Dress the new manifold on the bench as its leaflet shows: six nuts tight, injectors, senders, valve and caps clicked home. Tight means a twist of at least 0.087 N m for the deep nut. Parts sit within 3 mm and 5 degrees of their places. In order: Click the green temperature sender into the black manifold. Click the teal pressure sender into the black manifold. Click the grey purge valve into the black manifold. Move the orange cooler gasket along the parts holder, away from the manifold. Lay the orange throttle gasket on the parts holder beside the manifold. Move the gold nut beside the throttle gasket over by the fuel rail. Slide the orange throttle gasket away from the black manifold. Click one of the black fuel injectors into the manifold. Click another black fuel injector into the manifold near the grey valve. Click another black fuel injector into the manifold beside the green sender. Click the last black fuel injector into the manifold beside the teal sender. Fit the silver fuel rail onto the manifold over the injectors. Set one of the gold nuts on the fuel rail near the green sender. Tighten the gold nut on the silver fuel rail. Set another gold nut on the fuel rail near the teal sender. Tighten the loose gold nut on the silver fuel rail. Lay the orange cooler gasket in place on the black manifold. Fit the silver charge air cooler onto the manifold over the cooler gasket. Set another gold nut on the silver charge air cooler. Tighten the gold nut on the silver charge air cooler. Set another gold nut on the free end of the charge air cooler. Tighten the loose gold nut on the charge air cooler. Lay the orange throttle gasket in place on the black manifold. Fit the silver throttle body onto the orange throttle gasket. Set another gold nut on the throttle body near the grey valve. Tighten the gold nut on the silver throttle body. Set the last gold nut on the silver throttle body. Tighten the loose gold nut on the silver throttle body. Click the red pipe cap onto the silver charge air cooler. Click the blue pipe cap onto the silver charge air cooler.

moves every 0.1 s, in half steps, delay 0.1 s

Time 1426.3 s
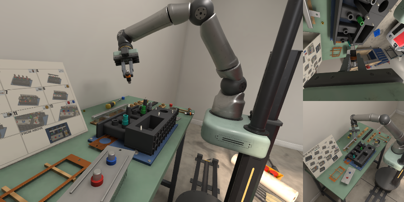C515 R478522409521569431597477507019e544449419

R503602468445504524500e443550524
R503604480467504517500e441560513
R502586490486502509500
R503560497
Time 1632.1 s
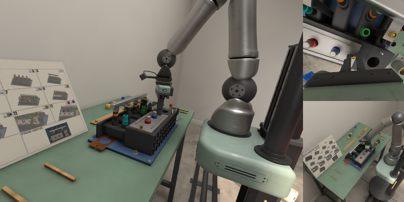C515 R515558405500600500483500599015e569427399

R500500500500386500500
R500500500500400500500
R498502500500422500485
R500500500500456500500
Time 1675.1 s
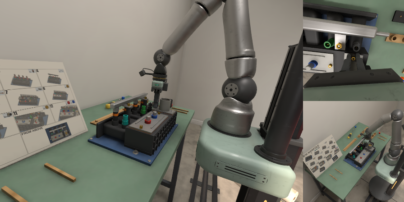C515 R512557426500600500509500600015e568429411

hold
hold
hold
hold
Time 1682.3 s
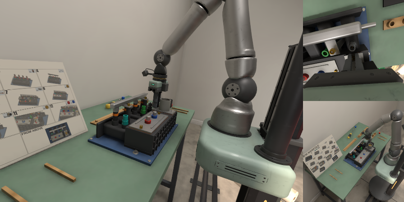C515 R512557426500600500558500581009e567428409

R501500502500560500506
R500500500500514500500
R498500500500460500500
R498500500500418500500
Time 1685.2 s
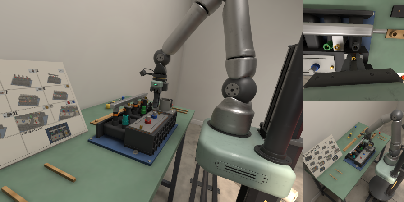C515 R512557426500600500519500598015e567428409

R500500498500442500500
hold
R500500500500496500500
R500500500500508500500
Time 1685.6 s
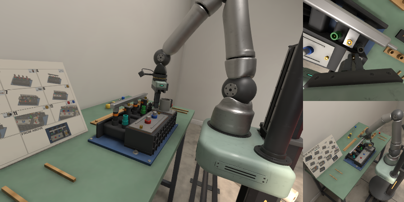C515 R512557426500600500483500599009e568429411

R500500500500544500500
R500500502500580500500
R500500502500598500500
R500500502500602500500
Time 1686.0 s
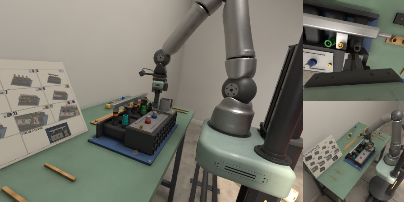C515 R512557426500600500524500597009e567429410

R501500502500600500500
R501500502500594500510
R500500500500558500506
R500500500500520500500
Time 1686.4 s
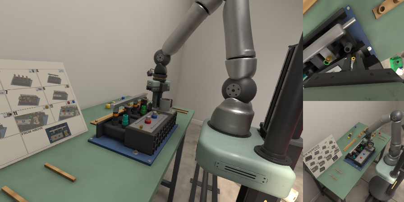C515 R512557426500600500581500559019e566428408

hold
R500500500500492500500
R500500500500456500500
R498500500500420500500
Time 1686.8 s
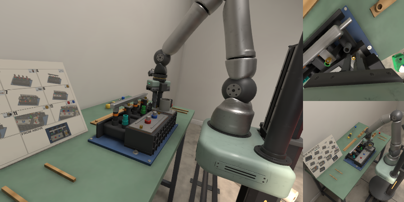C515 R512557426500600500579500561015e566428408

R499500498500402500500
R499500498500398500500e507500516
R500500498500400500500
R500500498500406500485
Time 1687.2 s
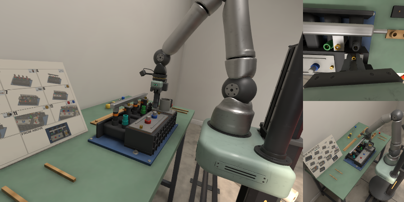C515 R512557426500600500518500598015e567428410

R500500498500442500500
R500500500500480500500
hold
R500500500500508500500
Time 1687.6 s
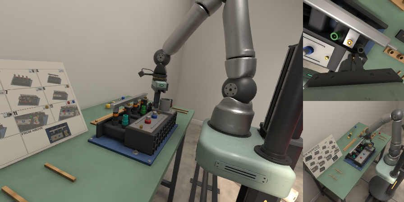C515 R512557426500600500483500598009e568429411

R500500500500544500500
R500500502500580500500
R500502502500598500500
R501502502500600500500
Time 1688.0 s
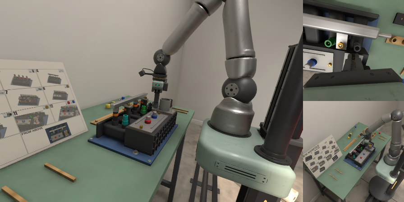C515 R512557426500600500524500597009e567428410

R501502502500600500500
R501502502500594500510
R502502500500560500506
R500500500
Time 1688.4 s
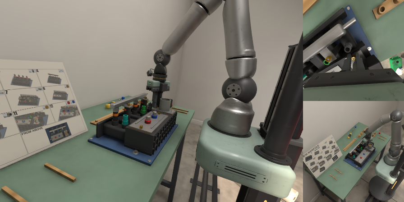C515 R512557426500600500581500559018e566428408

hold
R500500500500492500500
R500500500500458500500
R499500498500420500500
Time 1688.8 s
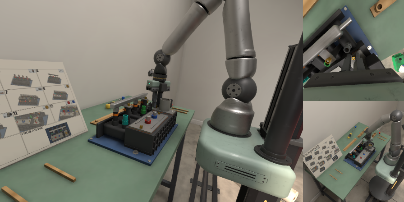C515 R512557426500600500580500561015e566428408

R499500498500402500500
R499500498500398500500e507502516
R499500498500398500500
R500500498500406500485
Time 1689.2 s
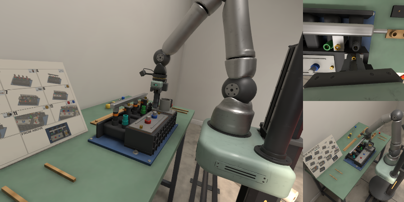C515 R512557426500600500518500598015e567428410

R500500498500442500500
R500500500500480500500
hold
R500500500500508500500
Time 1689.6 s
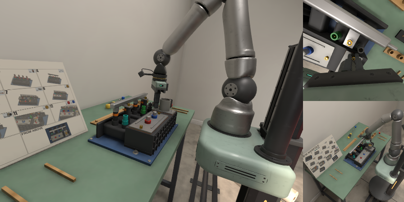C515 R512557426500600500483500598009e568429411

R500500500500544500500
R500500502500580500500
R501500502500598500500
R501502502500600500500
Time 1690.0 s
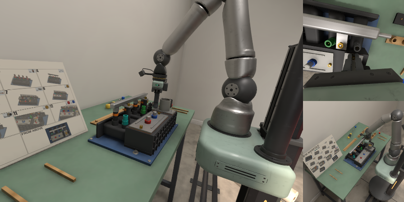C515 R512557426500600500523500597009e567429410

R501502502500600500500
R502502500500594500510
R502500500500560500506
R500500500
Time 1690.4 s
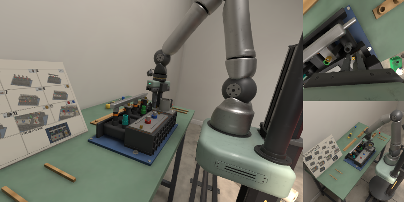C515 R512557426500600500581500559018e566428408

hold
R500500500500492500500
R498500500500458500500
R498500500500420500500
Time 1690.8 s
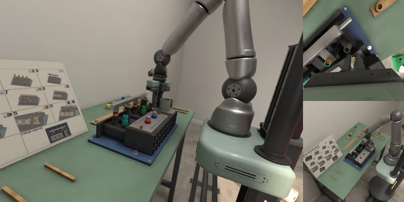C515 R512557426500600500579500561015e566428408

R499500498500402500500
R500500498500398500500e507502516
R500500498500398500500
R500500498500406500485
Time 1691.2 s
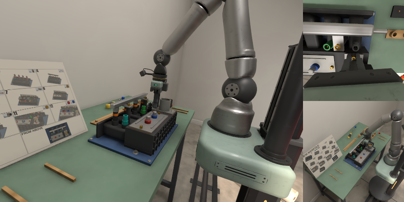C515 R512557426500600500518500598015e567428410

R499500498500442500500
R500500500500480500500
hold
R500500500500508500500
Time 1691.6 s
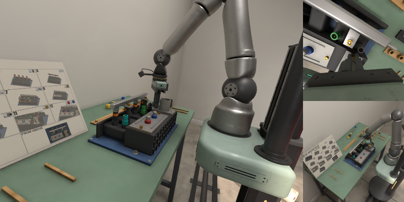C515 R512557426500600500482500598009e568429411

R500500500500544500500
R500502502500582500500
R500502502500598500500
R500502502500600500500
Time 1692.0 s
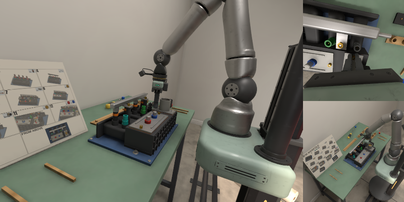C515 R512557426500600500524500597009e567428410

R501502502500602500500
R501502502500596500510
R500502500500558500506
R500500500500520500500
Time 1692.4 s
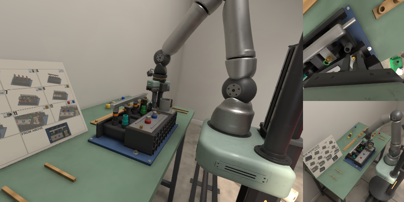C515 R512557426500600500581500558019e566428408

hold
hold
hold
hold
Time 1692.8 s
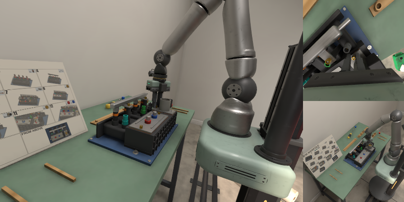C515 R512557426500600500583500555015e566428408

hold
R500500500500492500500
R498500500500458500500
R499500498500420500500
R499500498500402500500
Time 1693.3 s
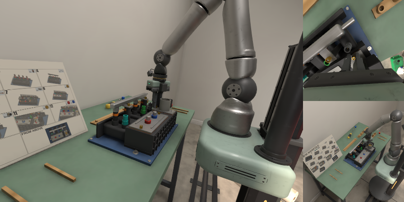C515 R512557426500600500575500566015e566428408

R500500498500398500500e507502516
R500502498500400500500
R500502498500406500485
R499500498500442500500
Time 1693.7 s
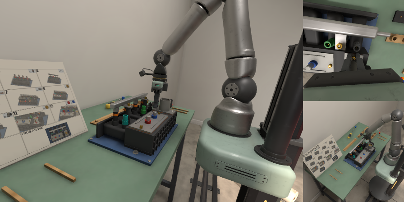C515 R512557426500600500509500600015e567429411

R500500500500480500500
hold
hold
hold
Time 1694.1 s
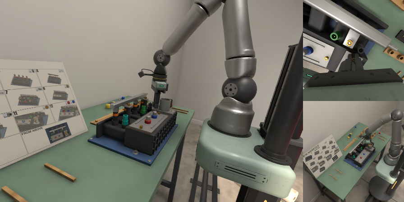C515 R512558426500600500483500598009e567429412

R500500500500544500500
R500500502500586500500
R501500502500600500500
R501500502500600500500
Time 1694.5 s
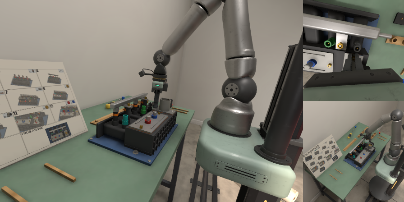C515 R512558426500600500524500597009e567429411

R501500502500600500500
R501500502500594500510
R502500500500558500506
R500500500500514500500
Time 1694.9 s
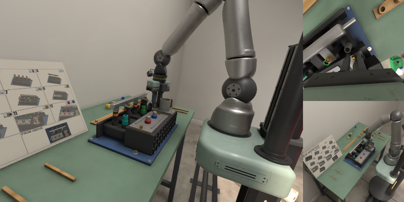C515 R512558426500600500581500559019e566428408

R498500500500462500500
R498500500500418500500
R499500498500400500500
R499500498500398500500
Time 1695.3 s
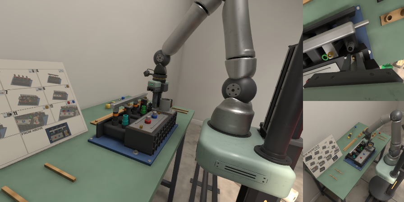C515 R512558426500600500554500584015e566428409

R499500498500400500500e508502516
R500500498500406500485
R502500499500442500500
R500500498500480500500
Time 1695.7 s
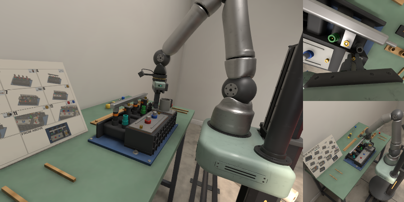C515 R512558426500600500486500599009e567429412

hold
R500500500500508500500
R500500502500544500500
R500500502500580500500
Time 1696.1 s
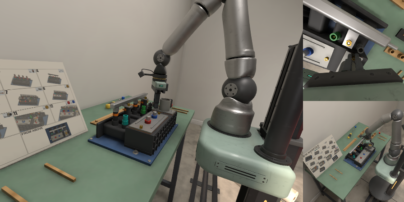C515 R512558426500600500489500599009e567429412

R500500502500598500500
R501500502500600500500
R501500502500600500500
R501500502500594500510
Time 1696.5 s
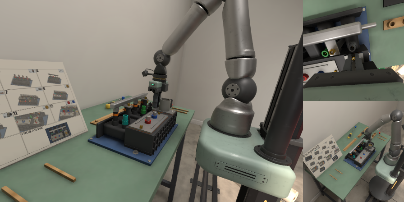C515 R512558426500600500558500581009e566429409

R500500500500560500506
R500500500
hold
R500500500500492500500
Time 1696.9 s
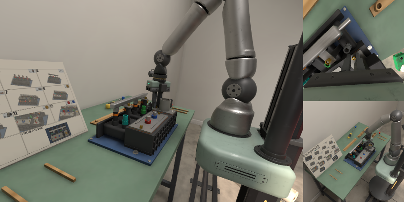C515 R512558426500600500583500555015e566428408

R498500500500458500500
R499500498500420500500
R500500498500402500500
R500500498500398500500
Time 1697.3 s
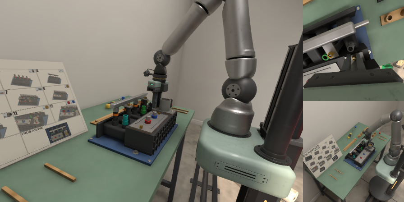C515 R512558426500600500554500584015e566428409

R499500498500398500500e506502518
R499500498500406500485
R500500500500442500500
R500500500500480500500
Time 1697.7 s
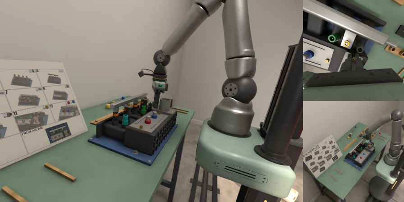C515 R512558426500600500486500599009e567429412

hold
R500500500500508500500
R500500502500544500500
R501500502500580500500
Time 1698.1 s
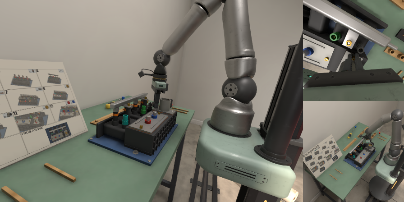C515 R512558426500600500489500599009e567429412

R501500502500598500500
R501500502500602500500
R501500502500600500500
R502500500500594500510
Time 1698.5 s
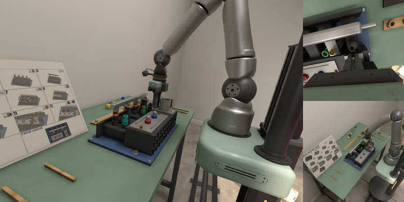C515 R512558426500600500559500581009e566428409

R502500500500558500506
R500500500500514500500
R498500500500460500500
R498500500500418500500
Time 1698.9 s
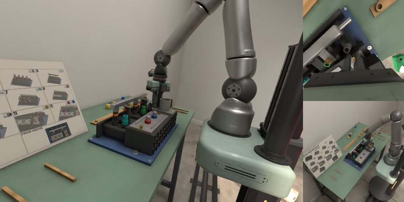C515 R512558426500600500580500560015e566428408

R499500498500402500500
R499500498500400500500
R499500498500398500500e506502518
R500500498500406500485
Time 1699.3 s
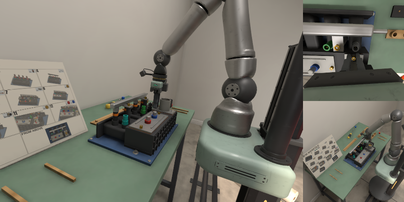C515 R512558426500600500519500598015e567429409

R500500498500442500500
R500500500500480500500
hold
R500500500500508500500
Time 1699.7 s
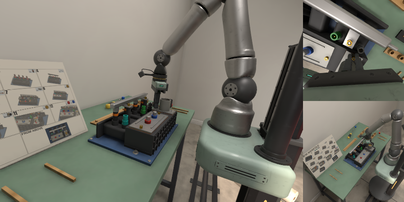C515 R512558426500600500483500598009e567429412

R500500502500544500500
R500500502500580500500
R501500502500596500500
R501502502500600500500
